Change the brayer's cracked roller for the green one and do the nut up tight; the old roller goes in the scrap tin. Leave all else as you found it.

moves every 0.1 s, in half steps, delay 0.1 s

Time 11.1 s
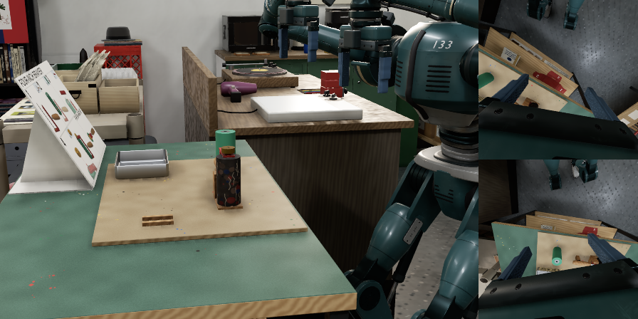C515 R540538627500600500551500414110e530517694 L569547567500600499551500414110e626511522

hold
B502502498
B507506492
B515512485
B523518477
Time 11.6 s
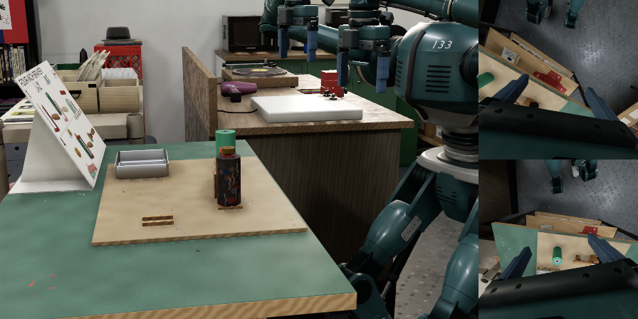C515 R539538627500600500549500413110e530517693 L566547565499600499549499413110e622511519

B530523471
B536527464
B540530460
B543533457
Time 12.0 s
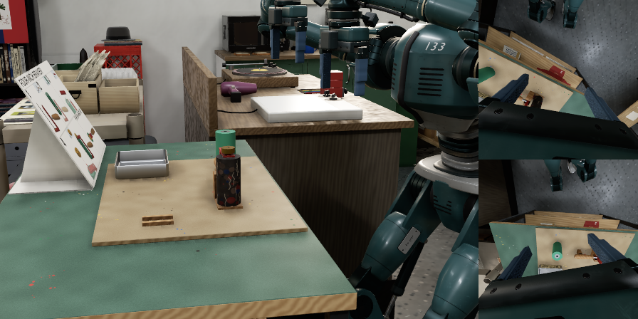C515 R530538620500600500540500408110e529517688 L552547557499600499540499408110e603511505

B546535455
B546535454
B546534454
B543532457
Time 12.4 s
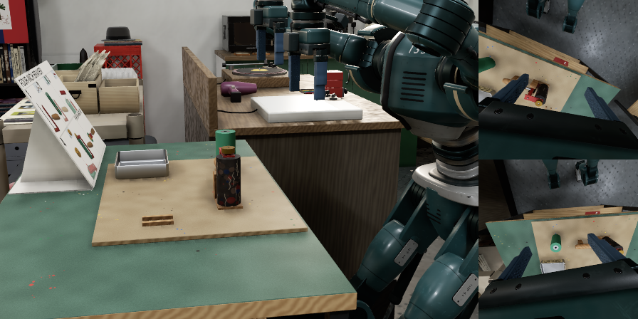C515 R519538613500600500527500404110e526517680 L532547547499600499528500404110e576511489

B540530461
B535526466
B529522471
B521517478
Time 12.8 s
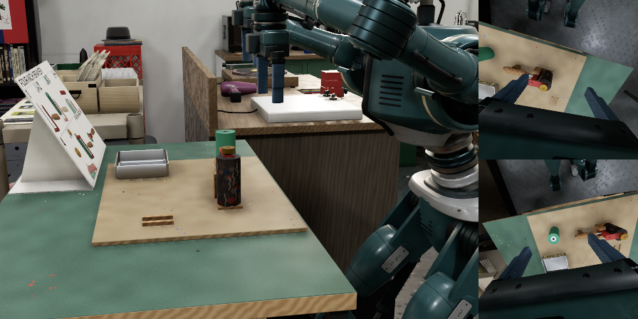C515 R509538609500600500517500402110e523517675 L515547542500600499518500402110e553511480

B514511485
B506505493
hold
hold
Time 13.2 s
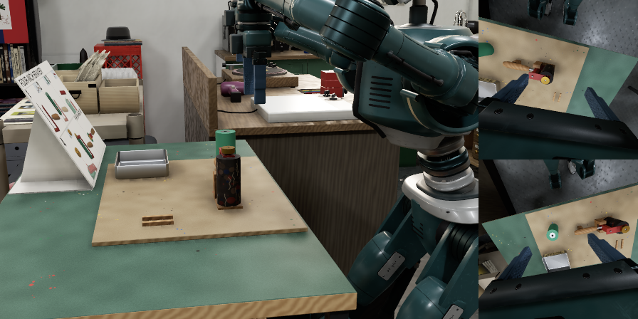C515 R507538608500600500515500401110e523517674 L511547541499600499515500401110e547511478

hold
hold
L483516506500512500460
L467532513500526500460
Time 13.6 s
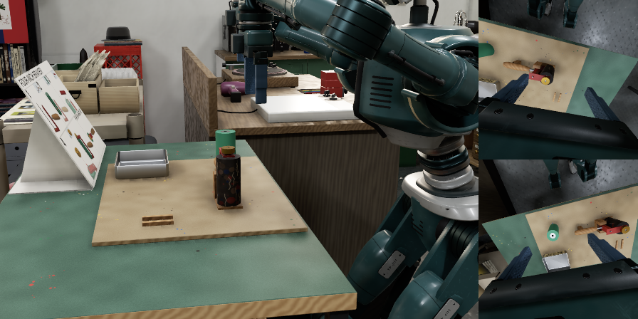C515 R507538608500600500515500401110e523517674 L510548542499600499512500401107e546512478

L458544517501532498460
L456546516500534500460
L459550516500534500460
L463552516500534500465
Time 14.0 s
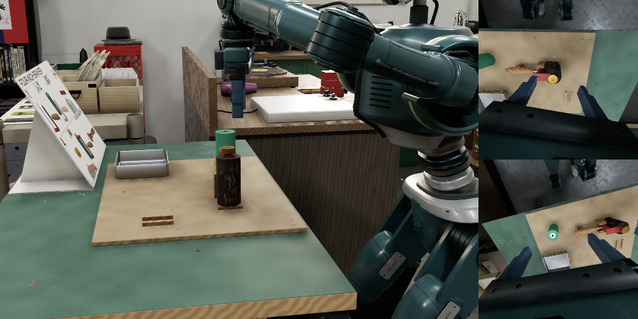C515 R507538608500600500515500401110e523517674 L501558545500600500487500401071e540518483

L472550512502530501500
L484544507502524501500
L494526503500514500500
L497508501
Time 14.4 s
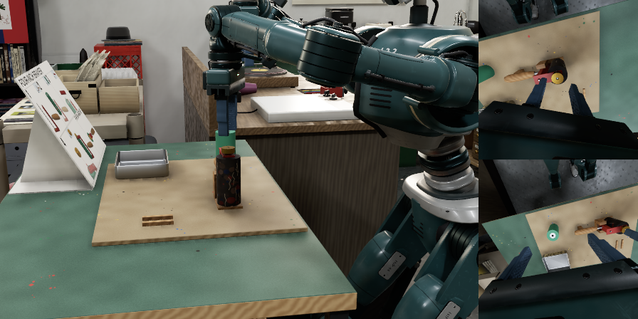C515 R507538608500600500515500401110e523517674 L497567547501600500470500405045e538523485

hold
hold
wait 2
L502524501500500500493
L503546502
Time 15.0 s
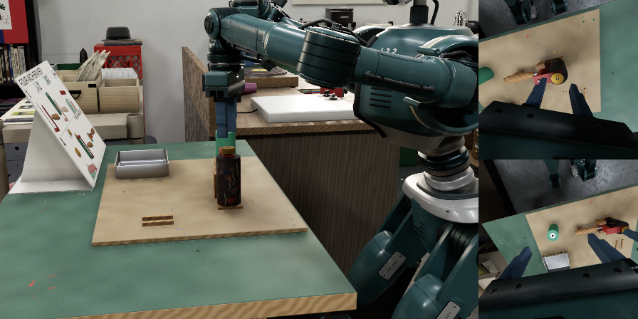C515 R507538608500600500515500401110e523517674 L497567547500600500470500405045e538524485

L503550502
L502536501
L502518501
L500506500
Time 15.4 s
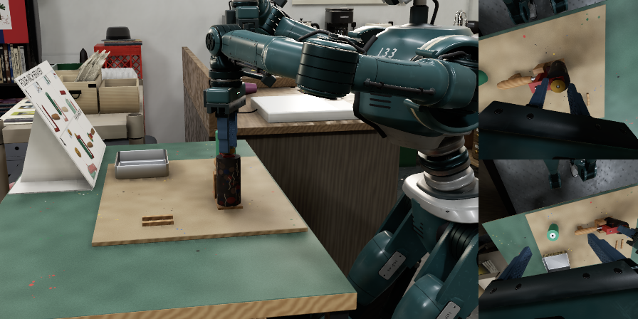C515 R507538608500600500515500401110e523517674 L497576547501600500470500405038e537528484

hold
hold
L500500500500500500478
hold
hold
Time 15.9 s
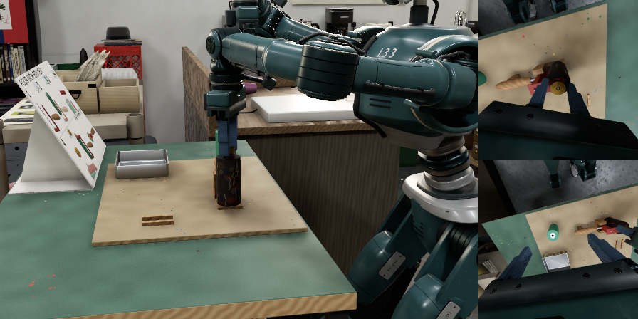C515 R507538608500600500515500401110e523517674 L497576547500600500470500405031e537528484

hold
hold
hold
L500500500500476500500e503490499
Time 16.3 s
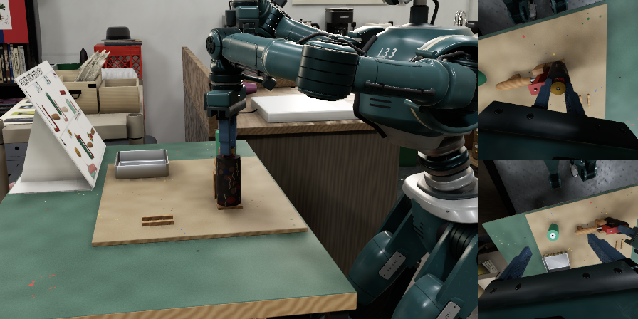C515 R507538608500600500515500401110e523517674 L497576547500600500470500405027e537528484

L500500500500434500500
L500500500500402500500
L500500500500392500500
L498500499498390499500
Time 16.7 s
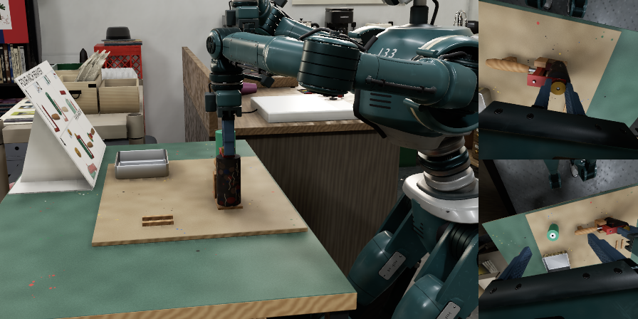C515 R507538608500600500515500401110e523517674 L497576547500600500530500404027e538526484

L498498499498390499500
L501498498498390499500e503480502
L501500498498390499500
L501500498498390499500
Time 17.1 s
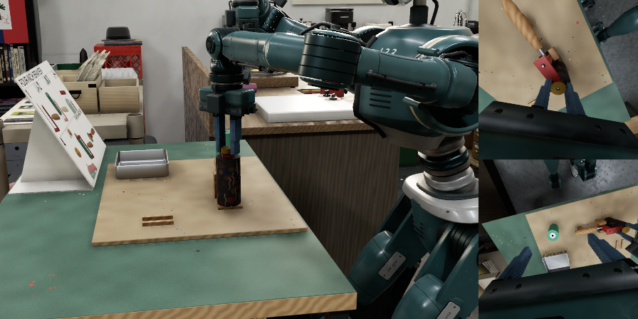C515 R507538608500600500515500401110e523517674 L497576547500600500589500455027e538523484

L501498498498392499500
L501498498499392497500
L501498498499390497500
L501498498499388497500
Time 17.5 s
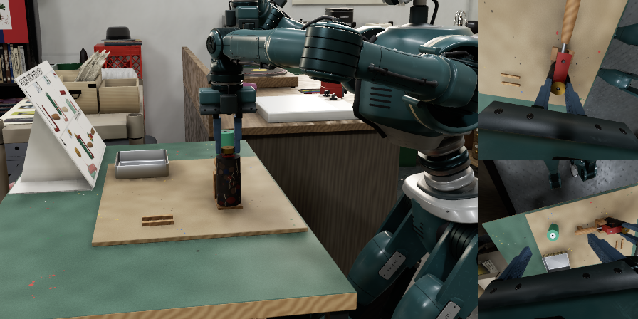C515 R507538608500600500515500401110e523517674 L497576547499600500595500531027e539521484

L503498499499390497500e504480505
L503498499499390497500
L503498499499390497500
L501498498499390497500
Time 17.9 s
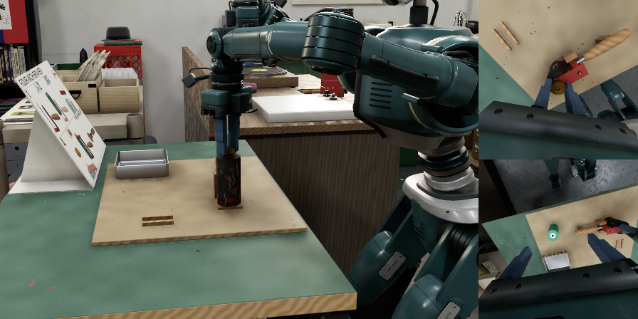C515 R507538608500600500515500401110e523517674 L497576547499600500543500590027e540517485

L501498498501392498500
L503498499501390498500
L503498499499390497500e505476507
L500498500499390497500
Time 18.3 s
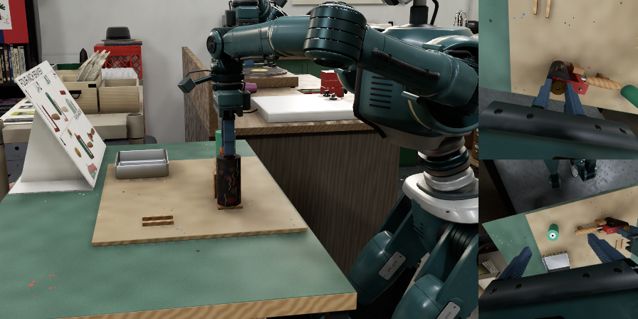C515 R507538608500600500515500401110e523517674 L497576547500600500467500594027e540514486

L500498500498390499500
L500498500498390499500
L500498500498390499500
L500498500498390499500
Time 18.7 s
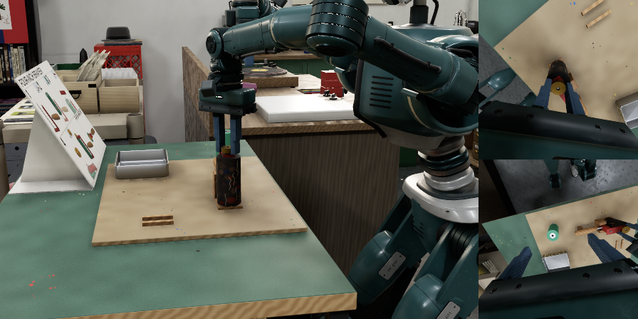C515 R507538608500600500515500401110e523517674 L497576547500600500409500542027e541510487

L500498500498390499500
L500498500498414499500
L500498500499456497500
hold
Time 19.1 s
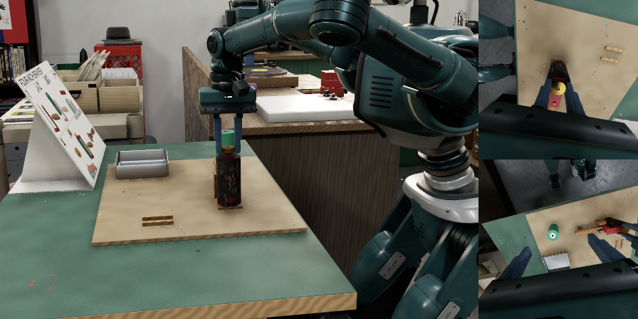C515 R507538608500600500515500401110e523517674 L497576547500600500401500485027e542506489

hold
L500498500500500500500
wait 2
L500498500500500500514
L500498500500500500509
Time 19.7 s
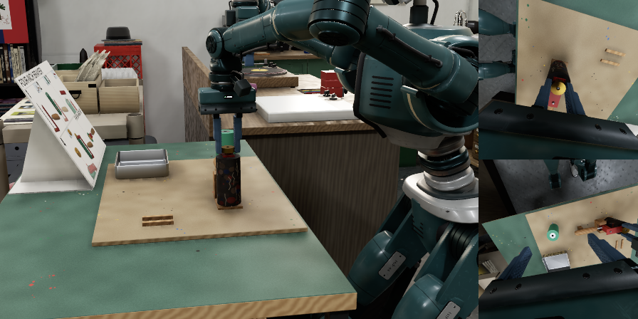C515 R507538608500600500515500401110e523517674 L497576547500600500401500484032e542506489

hold
hold
L500502500500524500500e500500500
L502502501500566500500
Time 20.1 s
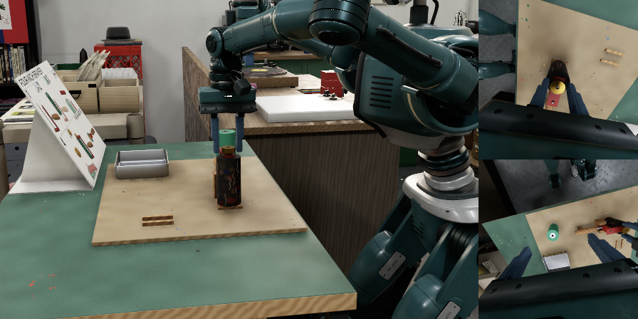C515 R507538608500600500515500401110e523517674 L497576547500600500400500490036e542506489

L502502501500596500500
L501500498502606501500
L500500500502608501500
L500500500500608500500
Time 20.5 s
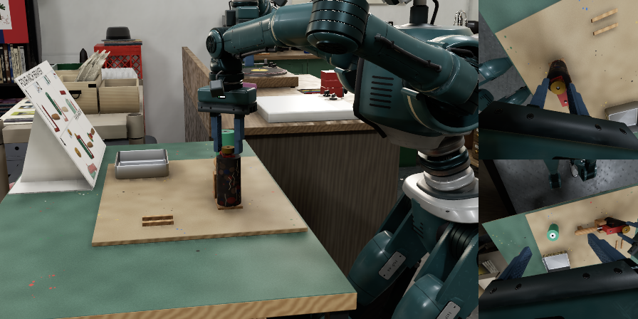C515 R507538608500600500515500401110e523517674 L497576547500600500419500559036e541511487

L500500500500608500500e495514497
L500500500502608501500
L500500500502610501500
L500502500501608503500
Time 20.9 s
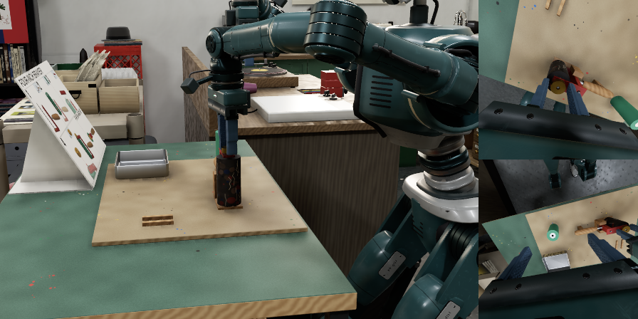C515 R507538608500600500515500401110e523517674 L497576547500600500485500599036e540515486

L500502500502608501500
L500500500500608500500
L500500500500606500500e498508499
L500500500502608501500
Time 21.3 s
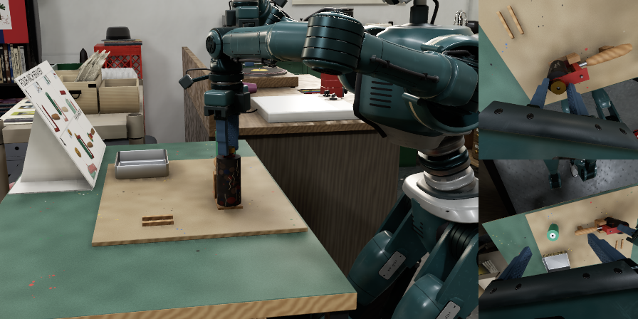C515 R507538608500600500515500401110e523517674 L497576547500600500559500581036e539518485

L500500500502608501500
L500500500502608501500
L500500500499608502500
L500500500499608502500
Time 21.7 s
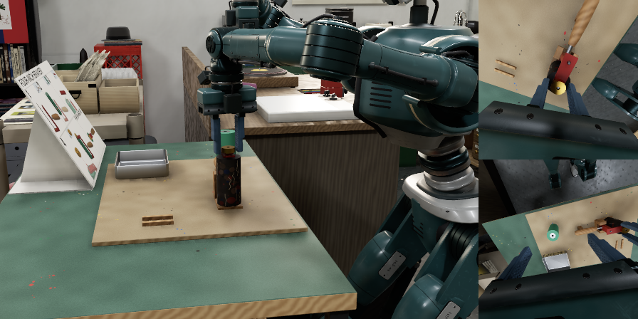C515 R507538608500600500515500401110e523517674 L497576547500600500599500515036e539521484

L500500500502608501500e498508499
L500502500502608501500
L500502500500608500500
L500500500500608500500
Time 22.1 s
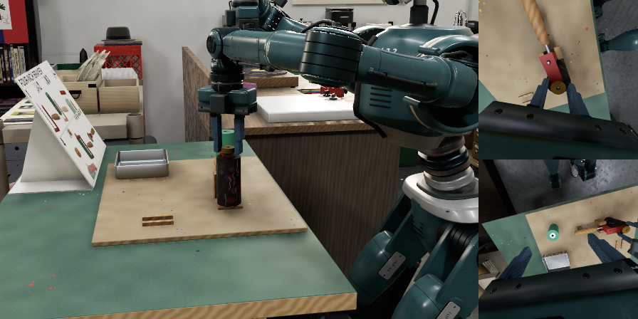C515 R507538608500600500515500401110e523517674 L497576547500600500581500441036e538524484

L499500502500608500500
L500500500500610500500
L500500500502610501500e497508501
L500500500502608501500
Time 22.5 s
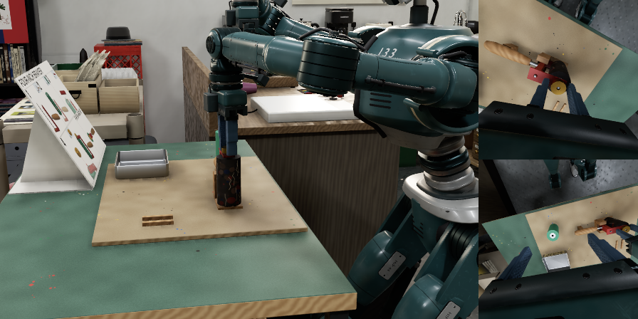C515 R507538608500600500515500401110e523517674 L497576547500600500515500401036e538526484

L500500500502608501500
L500500500500608500500
L500500500500584500500
L502502501500542500500
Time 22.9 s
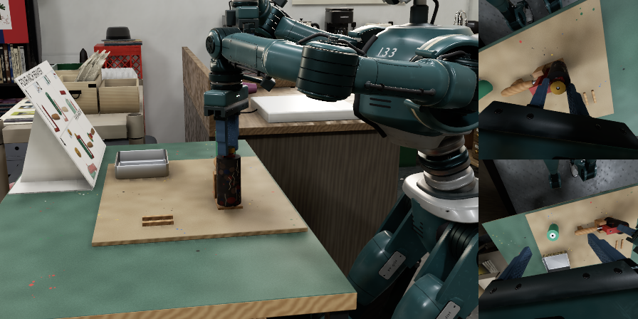C515 R507538608500600500515500401110e523517674 L497576547500600500445500416036e537529484

L500502500500512500500
L500500500
hold
hold
hold
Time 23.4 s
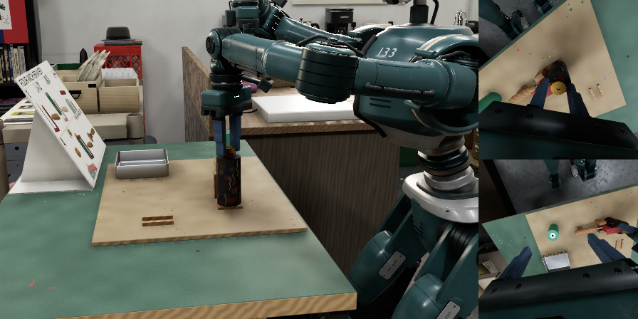C515 R507538608500600500515500401110e523517674 L497576547500600500441500419036e537529484

hold
L502500501
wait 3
L500500500500500500480
hold
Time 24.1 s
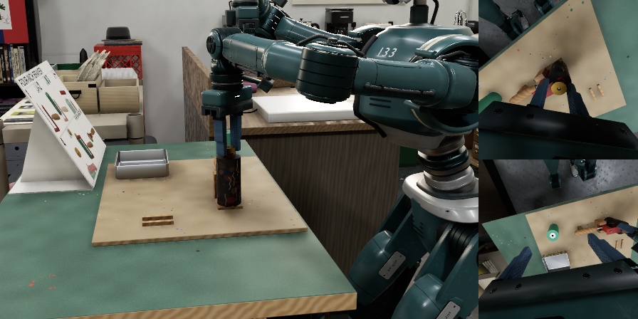C515 R507538608500600500515500401110e523517674 L497576547500600500441500419032e537529484

hold
hold
hold
hold
L500500500500476500500e502490501
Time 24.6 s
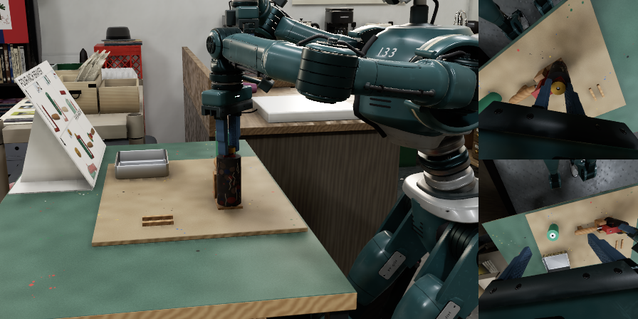C515 R507538608500600500515500401110e523517674 L497576547500600500441500419026e537529484

L500500500500434500500
L500500500498404499500
L500500500498394499500
L500500500498392499500
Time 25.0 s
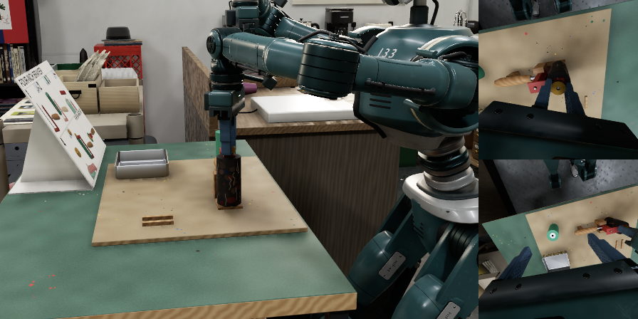C515 R507538608500600500515500401110e523517674 L497576547500600500497500400026e538527484

L500500500498392499500
L500500500498392499500e500486504
L500500500498392499500
L502500501498392499500
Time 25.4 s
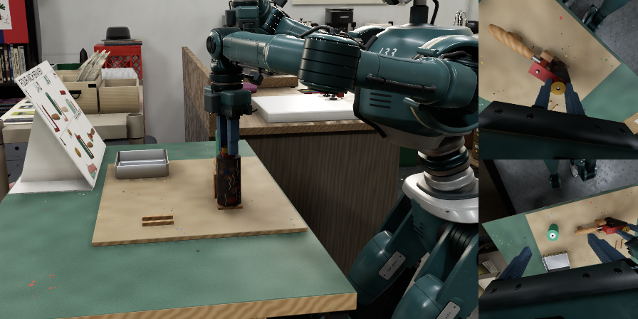C515 R507538608500600500515500401110e523517674 L497576547500600500568500427026e538524484

L500498500499392497500
L500498500499392497500e502484504
L502498501499392497500
L502498501498392499500
